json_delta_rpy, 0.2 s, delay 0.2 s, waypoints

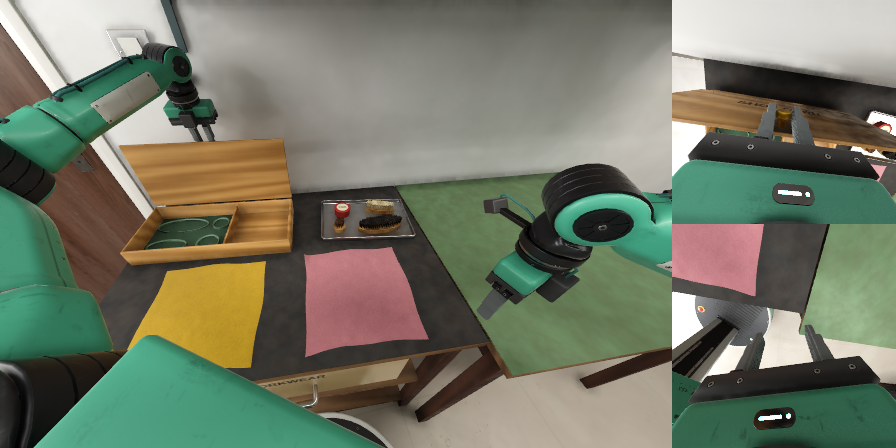R 420 -161 163, -1 0 -100, 75 -66 0, 60. L 624 628 245, 18 9 -98, 46 -89 0, 23. Camera 134 31 523, 70 26 -67, 35 -94 0

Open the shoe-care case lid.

{"right": {"position": {"x": -0.4, "y": 0.0, "z": -0.6}}, "left": {"position": {"x": 9.5, "y": 4.9, "z": -1.6}, "rotation": {"roll": 0.2, "pitch": -0.2, "yaw": 0.2}, "grip": 0.38}}
